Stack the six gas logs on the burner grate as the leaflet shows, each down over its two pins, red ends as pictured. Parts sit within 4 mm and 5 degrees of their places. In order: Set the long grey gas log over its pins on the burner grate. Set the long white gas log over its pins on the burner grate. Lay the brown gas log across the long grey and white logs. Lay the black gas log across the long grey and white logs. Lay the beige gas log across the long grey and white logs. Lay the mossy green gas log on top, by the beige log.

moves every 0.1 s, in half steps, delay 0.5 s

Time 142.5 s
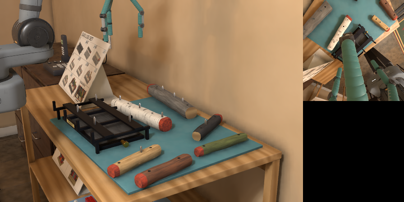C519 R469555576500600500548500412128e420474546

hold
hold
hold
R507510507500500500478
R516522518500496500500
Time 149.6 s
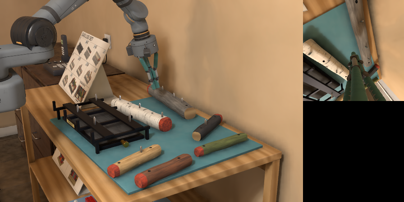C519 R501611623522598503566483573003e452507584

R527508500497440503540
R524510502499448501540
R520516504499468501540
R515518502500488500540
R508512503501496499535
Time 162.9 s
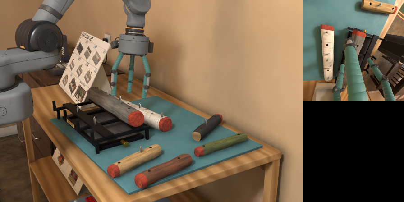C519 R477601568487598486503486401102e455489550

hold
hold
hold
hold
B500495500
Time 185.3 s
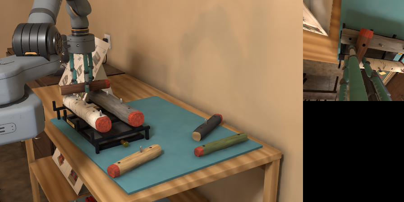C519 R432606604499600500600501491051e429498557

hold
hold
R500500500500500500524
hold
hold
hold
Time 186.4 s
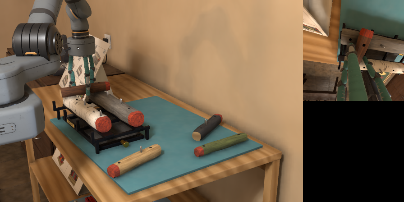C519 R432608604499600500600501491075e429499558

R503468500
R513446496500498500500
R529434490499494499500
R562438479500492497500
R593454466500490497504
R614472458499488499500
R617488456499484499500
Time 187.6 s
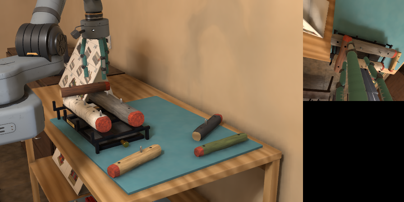C519 R454591597501600500600499501079e442491545

R615522457502480496500
R615524457502480496500
R614530458502482496500
R614534461502482496500
R612538462502482496500
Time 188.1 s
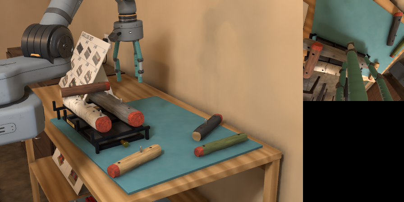C519 R482593587503600501598497517079e456493539

R609542462502484496500
R606548462502488496500
R595554467502490496500
R579556477503492497500
R550546487
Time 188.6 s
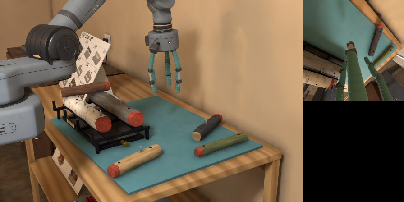C519 R513600576505600503594494535079e475501533

R524534497
R507516502500500497500
hold
R500500503
hold
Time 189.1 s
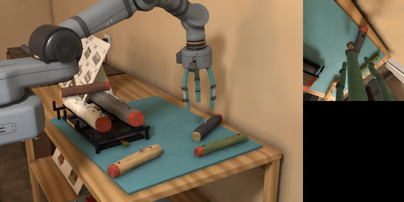C519 R540613566506600504589492545079e492519529

hold
R499506501
R500516503
R501532504
R504546507501500501500
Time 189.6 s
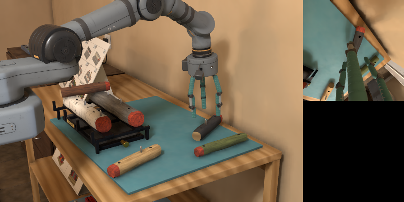C519 R543618566507600505588491546079e494523529

R504552507
R505550506501500499460
R504536504501500499460
R501522501500500500460
R501510501500500500460
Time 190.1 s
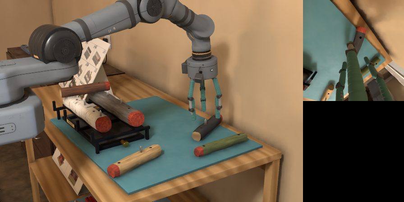C519 R543623567507600505589492546079e495528530

R501504501501500499460
R500500500501500499460
R499500499500498500490
R500500500500500500490
R500500500500500500490
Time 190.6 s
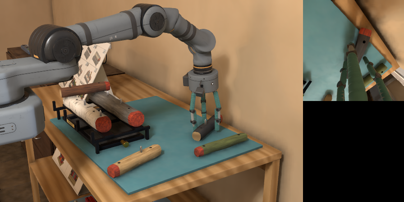C519 R544633568506600505589492546067e496536531

hold
hold
R497486500
R491470502500504500500
R473446506500520500500
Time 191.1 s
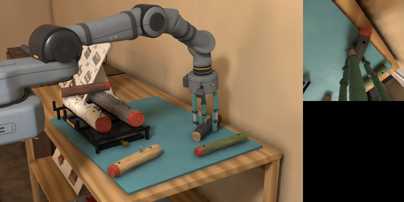C519 R544633568507600506588491546051e496535531

R450432508500540500500
R430430510500556500500
R422438509499568501500
R423448511499574501500
R427458510499576501500
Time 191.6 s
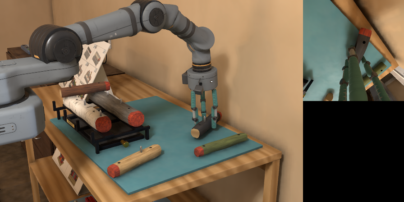C519 R543629568507600506590491543051e496532531

R432464508500576503500
R435468506500576503500
R436472507500576500500
R437474509500574500500
R437476509500576500500
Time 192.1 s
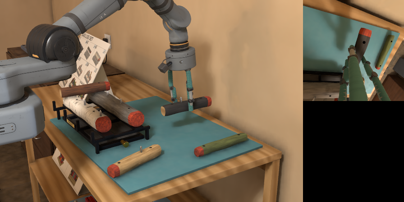C519 R522612571510600500597491480051e480507535

R437476509499576501500
R437478509499576501500
R437480509500576500500
R436480507500576500500
R435480508500574500500
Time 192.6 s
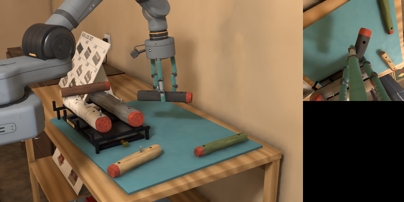C519 R505604573507600495561492421051e468499538

R433482510500576500500
R430484510500576500500
R426484511501574501500
R422484512501574501500
R413488512500576500500e443482506
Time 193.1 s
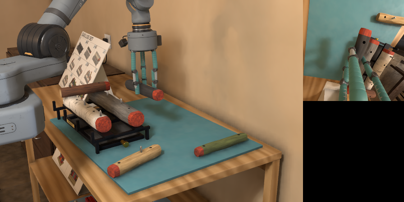C519 R487598575502600491495491401051e458493541

R409492513500574500500e437482506
R405504514500564500500
R412514513499552501500
R442524507499530501500
R474524505500512500500
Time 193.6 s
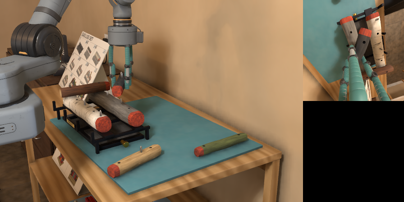C519 R470595577496600493437492423051e449489541

R493516501
hold
hold
hold
R500500500
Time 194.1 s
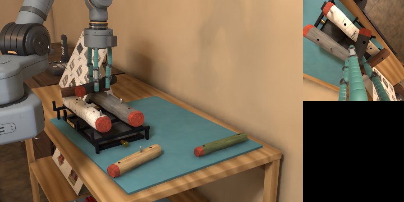C519 R449599580493600494409492459051e434487544

R500504497500502503500
R497508494501502504500
R499510496
R500510497
R500508500
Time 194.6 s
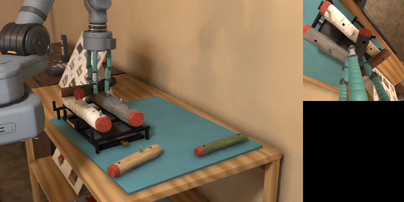C519 R448599580493600495409492459051e434487545

R500510500
R500510500
R500510500
R500510500
R500510500
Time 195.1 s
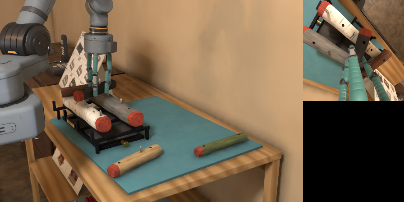C519 R448602579491600495409490460051e436488545

R500510500
R500510500
R499510499
R499510499
R500506500
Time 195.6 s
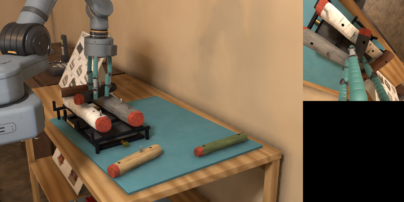C519 R448605579491600495409490460051e436489546

R500500500
hold
hold
hold
hold
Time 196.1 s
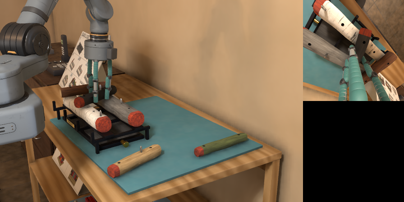C519 R448607579491600495409490460051e437490548

hold
R500498500500500500524
hold
hold
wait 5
R501486501
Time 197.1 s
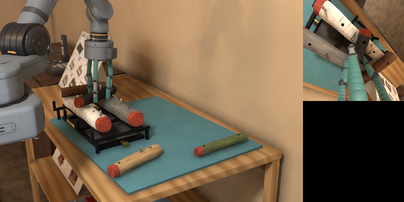C519 R448607579491600495409490460063e437490548

R503470500
R509450495
R515438484500502500500
R527444456500504500500
R540464428500504497504
R548488407500504497500
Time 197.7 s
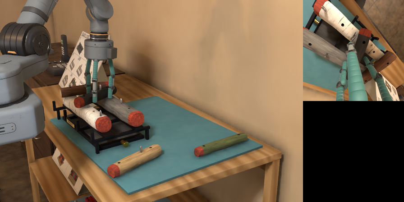C519 R448605580491600495409490460075e436489546

R551506396500504497500
R551518393500506497500
R550526395500506497500
R548534396500506497500
R548538399500506497500
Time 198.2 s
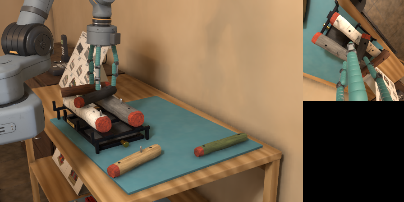C519 R454593571492600497408492462076e436482535

R545540399499506496500
R544542400499506496500
R545546401500506494500e561518466
R544550403e561528466
R538550411500504497500e555534463
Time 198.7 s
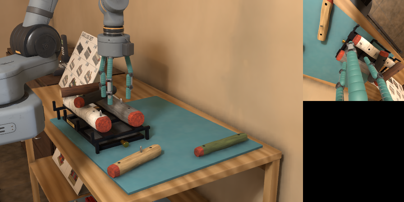C519 R469599540495600499406495467079e447478518

R532546425e547536462
R522536447e534528472
R514524471e515520486
R506514489
R501504499
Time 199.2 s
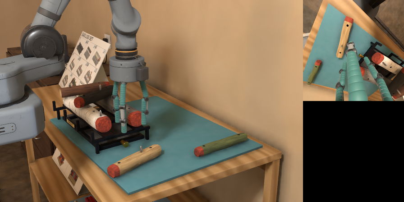C519 R480610516498600500404498471079e461482510

hold
hold
R500508500
R500518500
R501532501499502499500e511526506
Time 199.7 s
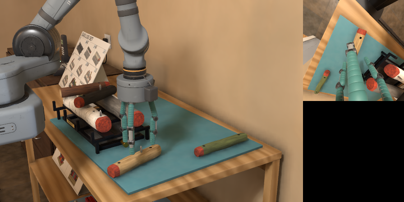C519 R485619504499600500404499473079e469489503

R501544501e510540507
R500550503
R500548503500500497460e517542504
R501538501501500499460e510534502
R500522500500500500460
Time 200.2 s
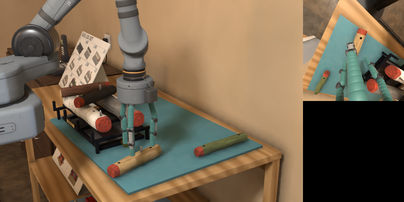C519 R485620504499600500404499473079e470490503

R501508499500500500460
R500502500500500500460
R500500500500500500460
R500500500500500500490
R500500500500500500490
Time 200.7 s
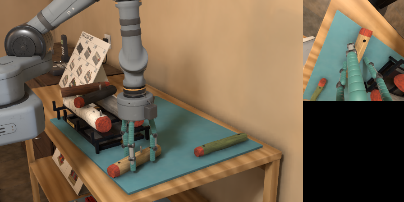C519 R486633504500600500404500474068e475502504

R500500500500500500490
hold
hold
R500486500
R500468500499494499500e471474504
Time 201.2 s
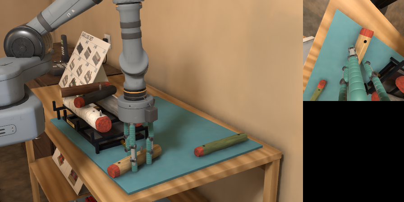C519 R486633504500600500404500473052e475502504

R499446501500474500500e456454502
R497430506500450500500e452442504
R495428513500434500500
R492434518499424501500
R488444525499422501500
R486454529501422501500
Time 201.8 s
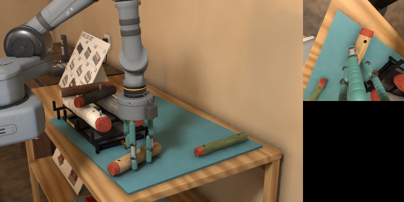C519 R486630504500600500404500472051e472499505

R485460530501422501500
R486464532500422503500
R484470533499422501500
R484474536500422500500
R483478537501422501500
